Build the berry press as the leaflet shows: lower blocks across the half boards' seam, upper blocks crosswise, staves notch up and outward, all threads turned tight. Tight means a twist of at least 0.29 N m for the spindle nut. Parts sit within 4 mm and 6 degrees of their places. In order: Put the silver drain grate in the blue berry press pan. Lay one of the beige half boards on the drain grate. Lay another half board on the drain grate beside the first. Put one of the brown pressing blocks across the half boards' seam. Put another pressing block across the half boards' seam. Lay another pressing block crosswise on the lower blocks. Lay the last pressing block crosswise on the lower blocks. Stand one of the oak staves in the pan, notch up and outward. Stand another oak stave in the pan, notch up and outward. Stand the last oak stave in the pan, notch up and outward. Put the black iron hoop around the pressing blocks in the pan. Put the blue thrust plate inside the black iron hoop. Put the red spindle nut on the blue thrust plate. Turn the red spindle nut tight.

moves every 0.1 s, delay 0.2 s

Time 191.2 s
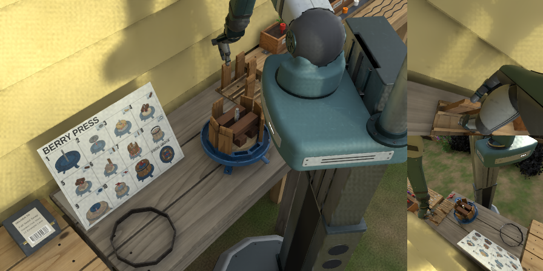C547 R519744581515599497460509591015t515526625i515568626m507544574e536612516

R501510514518476484500
R501508511514482487500
R501506507509488491500
R501503503505494495500
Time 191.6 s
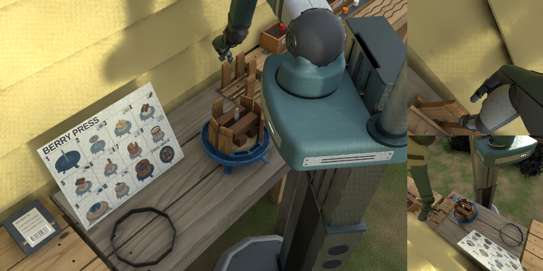C547 R520748589532590530431500572015t515526625i515568626m507544574e535619516

hold
hold
R500500500
Rt500504500i500495500
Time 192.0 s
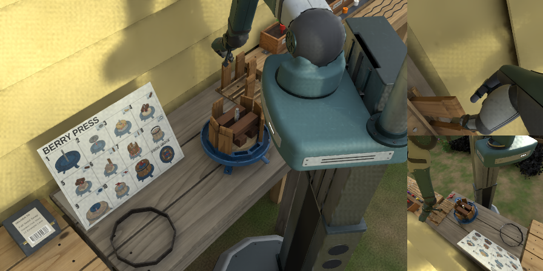C547 R520748589533588534428500570015t515526625i515568626m507544574e535621516

R500506500t500506500i500493500
R501513499500501501500i500493500
R501518499t500505500i501493500
R500517500t500505500i501493500
R500512499t500505500i501493500
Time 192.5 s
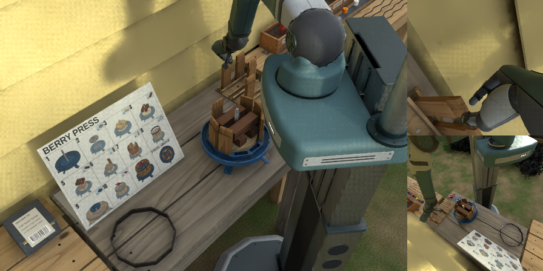C547 R521754589533589533429500571004t515533625i516559626m507544574e535625516

Rt500505500i501493499
Rt500502499i500496498
R500500500t501505498i501494498m500500498
Rm500500497
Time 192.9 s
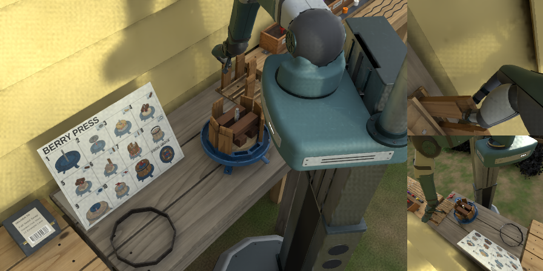C547 R521756589533589533429500571000t515535625i516555626m507544574e535628516

Rt501506498m500500497
R500499500t500505499m500500497
R500493500m500500497
R500484500499500500500t500504499
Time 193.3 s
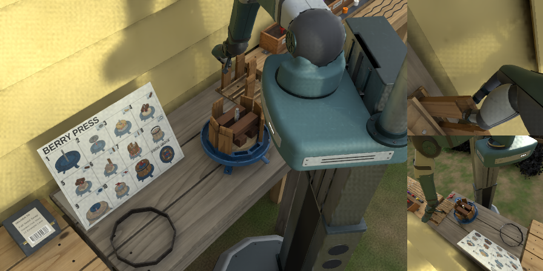C547 R521756589533589533429500571000t515535624i517555626m507544570e535628516

R499475498498498498500i500495499
R497470494496495495500i500496499
R494472486492488489500t500504499m500500501
R491478478487481484500
